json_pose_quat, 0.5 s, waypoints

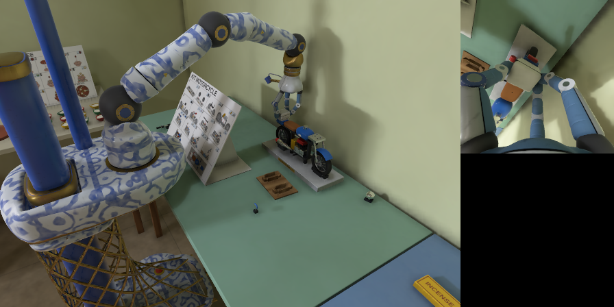R 662 14 157, -3 0 -100, 100 3 -3, 27, tips 0 -51 146, 6 4 146, -5 4 145. Base. Camera -49 -832 674, 40 74 -54, 87 -49 -3
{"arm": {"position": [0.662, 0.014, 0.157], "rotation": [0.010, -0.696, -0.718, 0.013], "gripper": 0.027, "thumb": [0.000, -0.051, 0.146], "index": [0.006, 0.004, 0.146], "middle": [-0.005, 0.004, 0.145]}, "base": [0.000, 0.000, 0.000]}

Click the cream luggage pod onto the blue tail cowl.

{"arm": {"position": [0.662, 0.013, 0.157], "rotation": [0.007, -0.696, -0.718, 0.011], "gripper": 0.032, "thumb": [0.000, -0.058, 0.146], "index": [0.008, 0.005, 0.146], "middle": [-0.007, 0.005, 0.146]}}
